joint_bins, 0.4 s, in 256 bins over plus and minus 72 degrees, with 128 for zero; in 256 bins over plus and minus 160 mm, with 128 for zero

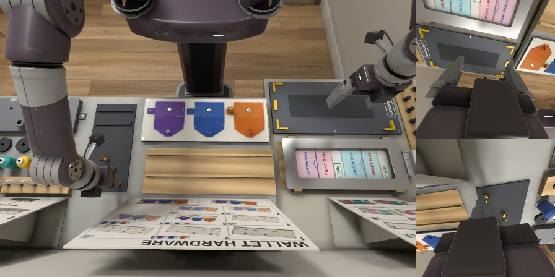R joints 6 53 16 60 1 51 -9, 579 -238 64, -1 1 -100, 5 -100 -1, 16. L joints 35 17 22 97 0 45 -35, 379 411 177, 0 0 -100, 0 -100 0, 94. Torso joints 751. Base. Camera 654 41 682, -32 -1 -95, -1 100 0

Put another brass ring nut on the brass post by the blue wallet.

128 129 128 127 128 128 128 42 128 128 128 128 128 128 128 255 128 128 128 128
